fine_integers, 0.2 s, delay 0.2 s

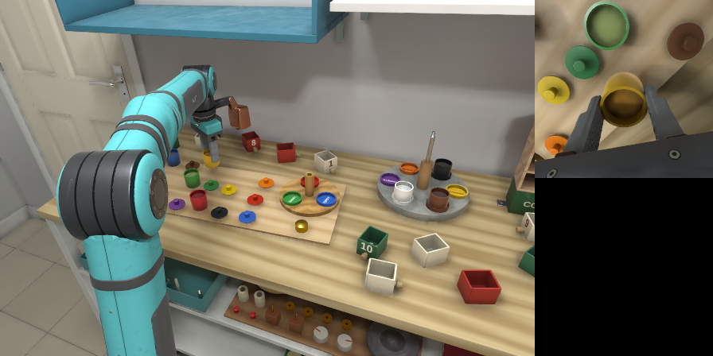R 778 30 84, 0 1 -100, 77 63 0, 44. Camera -154 -244 641, 82 10 -57, 8 -100 -6
77820,2988,8395,-13447,-28382,-88,4354

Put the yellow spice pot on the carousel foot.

75583,-8493,10582,-12269,-28957,-24,3380
